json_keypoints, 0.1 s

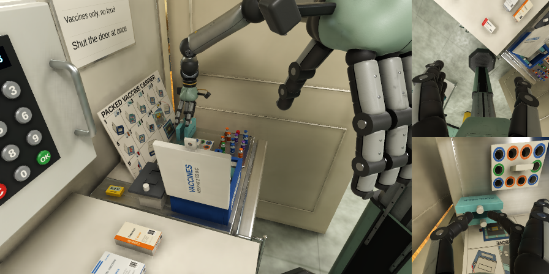R 360 -721 108, 4 6 -100, 58 82 7, 26, tips 0 -23 145, 23 98 133, 0 21 146, -23 102 129. L 406 61 526, 0 0 -100, 0 -100 0, 126, tips 0 76 145, 23 -74 147, 0 -74 147, -23 -74 147. Base. Camera 595 230 665, -26 -78 -57, -95 31 1
{"right": {"points": [355.4, -727.4, 227.6, 346.8, -739.3, 106.4, 373.2, -702.0, 109.5], "thumb": [0.0, -22.9, 145.0], "index": [23.0, 98.4, 132.8], "middle": [0.0, 20.6, 146.5], "ring": [-23.0, 102.3, 129.2]}, "left": {"points": [406.1, 60.8, 646.5, 405.8, -12.0, 526.3, 405.8, 134.1, 526.6], "thumb": [0.0, 75.7, 144.9], "index": [23.0, -74.1, 146.5], "middle": [0.0, -74.1, 146.5], "ring": [-23.0, -74.1, 146.5]}, "base": [0.0, 0.0, 0.000]}

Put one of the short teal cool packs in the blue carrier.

{"right": {"points": [355.1, -726.7, 212.1, 346.8, -738.3, 90.8, 372.7, -701.5, 93.9], "thumb": [0.0, -21.8, 145.0], "index": [23.0, 102.7, 128.6], "middle": [0.0, 20.8, 146.4], "ring": [-23.0, 102.3, 129.1]}, "left": {"points": [406.3, 60.7, 646.4, 406.2, -12.2, 526.3, 406.1, 133.9, 526.5]}, "base": [0.1, 0.1, 0.000]}
